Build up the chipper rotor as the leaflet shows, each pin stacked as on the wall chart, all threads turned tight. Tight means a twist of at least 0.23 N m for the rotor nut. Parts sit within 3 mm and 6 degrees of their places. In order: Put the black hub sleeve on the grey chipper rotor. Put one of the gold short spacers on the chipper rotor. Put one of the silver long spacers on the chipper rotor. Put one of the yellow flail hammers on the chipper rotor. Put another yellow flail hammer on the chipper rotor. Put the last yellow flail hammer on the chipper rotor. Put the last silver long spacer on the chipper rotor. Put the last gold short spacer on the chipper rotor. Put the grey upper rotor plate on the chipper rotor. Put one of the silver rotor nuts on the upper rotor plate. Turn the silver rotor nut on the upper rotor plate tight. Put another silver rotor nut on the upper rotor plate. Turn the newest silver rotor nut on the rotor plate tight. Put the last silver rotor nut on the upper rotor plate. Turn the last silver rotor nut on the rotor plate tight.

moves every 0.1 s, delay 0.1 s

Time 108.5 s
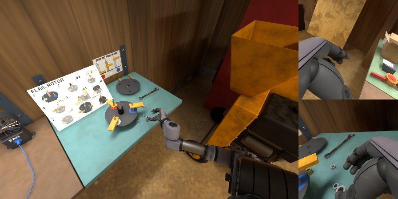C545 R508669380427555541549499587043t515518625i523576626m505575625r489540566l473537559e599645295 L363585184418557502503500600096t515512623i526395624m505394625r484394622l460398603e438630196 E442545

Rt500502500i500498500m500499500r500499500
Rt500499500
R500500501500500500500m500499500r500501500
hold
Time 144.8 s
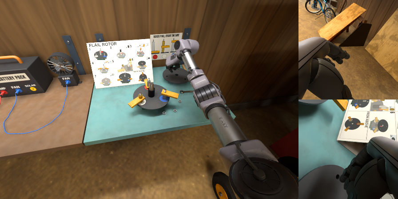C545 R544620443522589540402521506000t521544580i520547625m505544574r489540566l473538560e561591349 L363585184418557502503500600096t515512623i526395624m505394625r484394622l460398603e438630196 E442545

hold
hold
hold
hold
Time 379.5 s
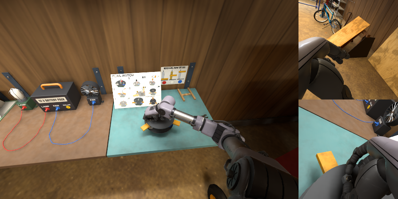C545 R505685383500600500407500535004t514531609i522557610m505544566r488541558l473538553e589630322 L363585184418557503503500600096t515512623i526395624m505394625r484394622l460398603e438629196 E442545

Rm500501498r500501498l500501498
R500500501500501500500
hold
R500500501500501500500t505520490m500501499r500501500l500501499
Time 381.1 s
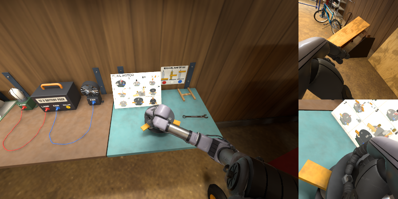C545 R505685383500600500453500588005t513531609i522556610m505545563r488543556l472540551e582644311 L363585184418557502503500600096t515512623i526395624m505394625r484394622l460398603e438629196 E442545

R501500500500517500500
R501500501500518499500
R501500500500517499500
R501500500500516500500t508520489i499481485l500501500
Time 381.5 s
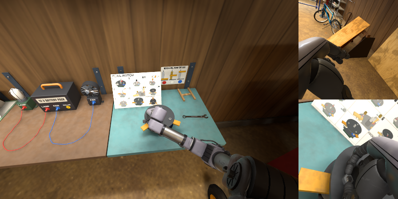C545 R506685383500600500477500597005t512531609i522556610m505545563r488543556l472540551e575648307 L363584184418557502503500600096t515512623i526395624m505394625r484394622l460398603e438629196 E442545

R501501500500517500500
R501501500500518500500
R501500500499517500500
R501500500499517499500
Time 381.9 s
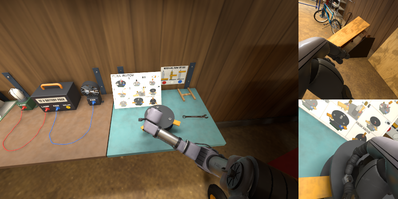C545 R506685383500600500502500600005t512531609i522557610m505545563r488543556l472541551e567651305 L363585184418557502503500600096t515512623i526395624m505394625r484394622l460398603e438629196 E442545

R501500500500517499500
R501500500500516500500
R501500500500513500500
R501500500500509500500
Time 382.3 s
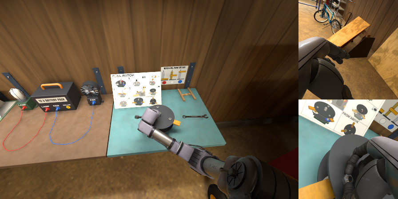C545 R506685383500600500524500597005t512531609i522556610m505545563r488543556l472541551e560652304 L363585184418557502503500600096t515512623i526395624m505394625r484394622l460398603e438629196 E442545

R501500500500506500500
R501500500500506499500
R501500499500506499500
R501500499500506500500t510520489
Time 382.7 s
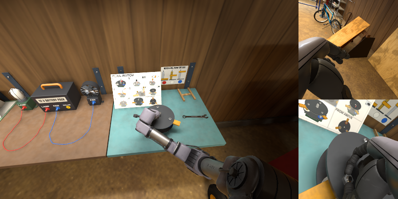C545 R506685383501600500532500595005t511531609i522556610m505545563r488543556l472541551e557652303 L363585184418557502503500600096t515512623i526395624m505394625r484394622l460398603e438629196 E442545

R501500500500506500500
R501500500500506500500
R501500499500506500500
R501500499500506500500
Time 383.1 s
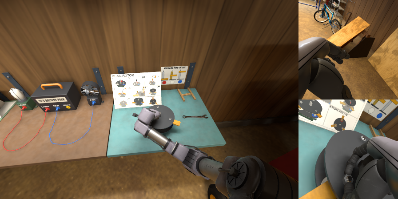C545 R506685383500600500540500592005t512531609i522557610m505545563r488543556l472541551e555652303 L363585184418557502503500600096t515512623i526395624m505394625r484394622l460398603e438629196 E442545

R500500500500507500500
R500500499499507500500
R500500499500506500500
R501500499500506500500
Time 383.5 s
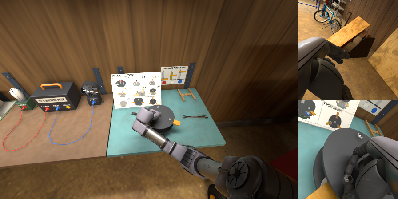C545 R506685382500600500548500588005t512531609i522557610m505545563r488543556l472541551e552652303 L363585184418557503503500600096t515512623i526395624m505394625r484394622l460398603e438629196 E442545

R501500499500506500500
R500500499500506500500
R500500499500507500500
R500500499499507500500t511520489
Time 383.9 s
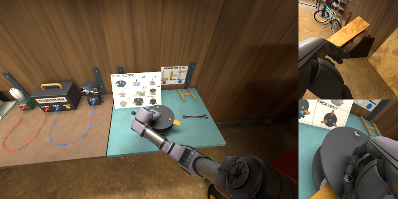C545 R506685382500600500555500584005t512531609i522557610m505545563r488543556l472541551e550651304 L363585184418557502503500600096t515512623i526395624m505394625r484394622l460398603e438629196 E442545

R500500499499506500500
R500500499500506500500
R500501499500507500500
R500501499500507500500
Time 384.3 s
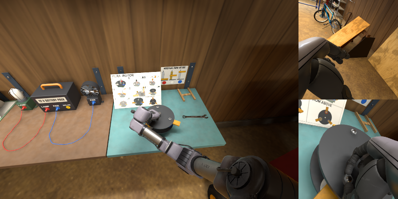C545 R506685382500600500562500579005t512531609i522557610m505545563r488543556l472541551e547651304 L363585184418557502503500600096t515512623i526395624m505394625r484394622l460398603e438629196 E442545

R500501499500506500500
R500500499500506500500
R500501499500507500500
R500501499500507500500
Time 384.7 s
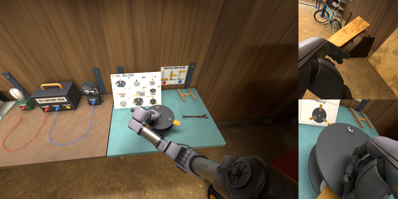C545 R506685382500600500568500573005t512531609i522557610m505545563r488543556l472541551e545650305 L363585184418557502503500600096t515512623i526395624m505394625r484394622l460398603e438629196 E442545

R500500499500506500500
R500500499500506499500t512521488
R500501499500507499500
R500501499500507500500
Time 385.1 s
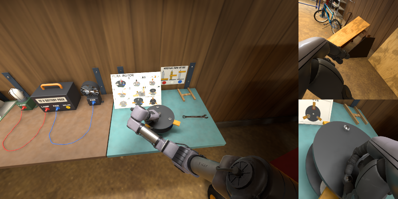C545 R506685382501600500574499567005t512531609i522557610m505545563r488543556l472541551e542649305 L363585184418557502503500600096t515512623i526395624m505394625r484394622l460398603e438629196 E442545

R500501499500506500500
R500500500500498500500
hold
hold
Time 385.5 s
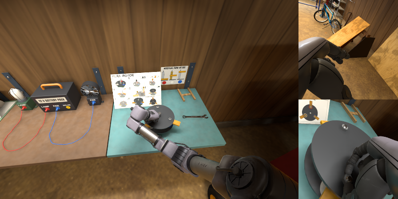C545 R506684382500600500573499568006t513531609i522557610m505545563r488543556l472541551e543649305 L363585184418557502503500600096t515512623i526395624m505394625r484394622l460398603e438629196 E442545

hold
hold
R500500499500505500500
R500501499500510500500
